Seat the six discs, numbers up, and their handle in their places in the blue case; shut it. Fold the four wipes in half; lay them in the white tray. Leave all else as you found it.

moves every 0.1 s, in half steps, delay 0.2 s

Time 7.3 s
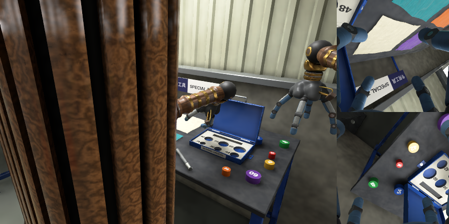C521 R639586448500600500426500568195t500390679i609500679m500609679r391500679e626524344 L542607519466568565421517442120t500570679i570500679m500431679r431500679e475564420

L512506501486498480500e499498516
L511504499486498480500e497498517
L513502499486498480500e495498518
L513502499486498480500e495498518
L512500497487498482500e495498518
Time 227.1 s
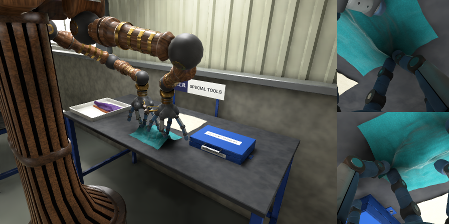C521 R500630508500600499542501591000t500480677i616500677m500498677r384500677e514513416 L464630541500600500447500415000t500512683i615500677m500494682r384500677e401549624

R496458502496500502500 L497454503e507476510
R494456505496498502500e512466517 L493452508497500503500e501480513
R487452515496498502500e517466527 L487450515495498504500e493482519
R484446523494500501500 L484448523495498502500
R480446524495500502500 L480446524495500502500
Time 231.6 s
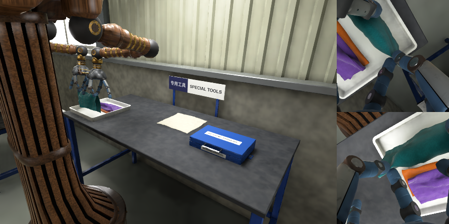C521 R374603599492598481537521591000t500480677i615500677m500498677r384500677e473523568 L334602629491598482453480414000t500512683i616500677m500494682r384500677e241516621

R479510488 L479510488e496448502
R488512492 L487512491e501462506
R497514495 L496514495e508480512
R501516497 L501514497e512484517
R501512497 L501510497e511486515
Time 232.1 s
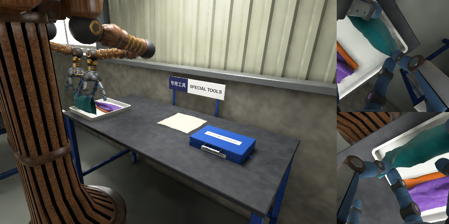C521 R367606596492598481537521591000t500480677i615500677m500498677r384500677e468524570 L328605626490598482453479414000t500512683i616500677m500494682r384500677e238504619

L501504497e505494506
Le503502501
hold
hold
hold
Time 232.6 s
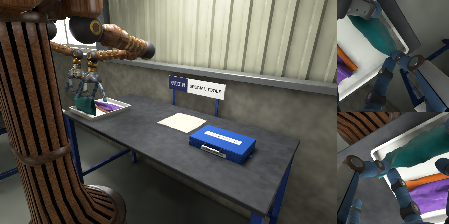C521 R367609596492598481537521591000t500480677i615500677m500498677r384500677e468525570 L328608626490598482453479414000t500512683i616500677m500494682r384500677e239501621

hold
R503500497 L503498497
hold
R503498497
hold
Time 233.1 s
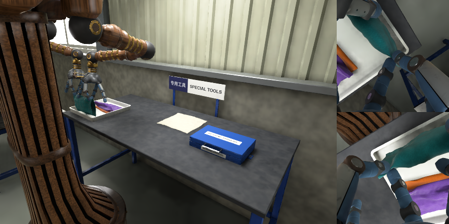C521 R367609596492598481537521591000t500480677i615500677m500498677r384500677e468525570 L328608626490598482453479414000t500512683i616500677m500494682r384500677e239501621

hold
hold
hold
R493504490 L495504489e503492503
R488508483 L490508483e500486500
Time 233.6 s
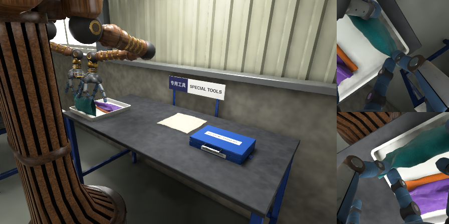C521 R367609596492598481537521591000t500480677i615500677m500498677r384500677e468525570 L328608626490598482453479414000t500512683i616500677m500494682r384500677e239501621

R486510480 L487508482500500500500e500480500
R489510481 L487506482e502480504
R495510489498498501500 L495506489498498501500e505490506
R500510496 L500508496
R503508501 L503508501
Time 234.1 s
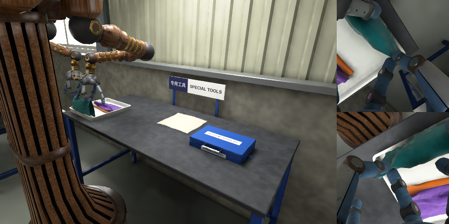C521 R365611593492598481537521591000t500480677i615500677m500498677r384500677e467527570 L325610622490598481453479414000t500512683i616500677m500494682r384500677e239497622

R503508501 L503508501
R506506504 L506506504
R510506508 L510506508
R512506512 L512506512
R512508512 L512508512
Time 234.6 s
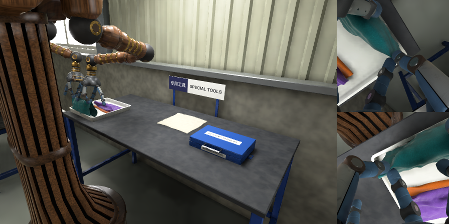C521 R366614594492598480536522591000t500480677i615500677m500498677r384500677e467529570 L326612624490598481453478414000t500512683i616500677m500494682r384500677e241499623

R513512514498500501500 L513512514498498501500
R514516516 L514516516
R514518516 L514516516
R516518515 L514518516
R516520517e497504499 L516520517
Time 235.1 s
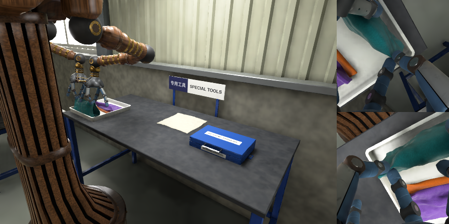C521 R369617599491597478536523590000t500480677i615500677m500498677r384500677e467530569 L330616628489597479454477414000t500512683i616500677m500494682r384500677e244502627

R517524518e496504500 L517524518
R518526520e494508501 L520526519
R518526520 L520526519500498500500
R520526519500500500500 L518526520
R520528519 L518526520
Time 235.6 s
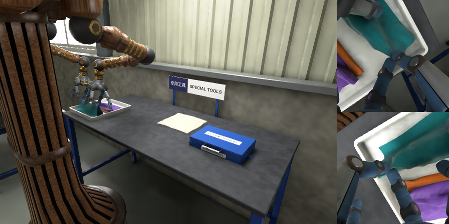C521 R374624604491597478536523590000t500480677i615500677m500498677r384500677e468532568 L335623634489597479455477414000t500512683i616500677m500494682r384500677e249508632

R518528520 L518526520e523538512
R517526518500498500500 L518526520e519538509
R516524517 L516524515500500500500e520530511
R513520514 L512520512e518520511
R512518512 L512518512e516516510
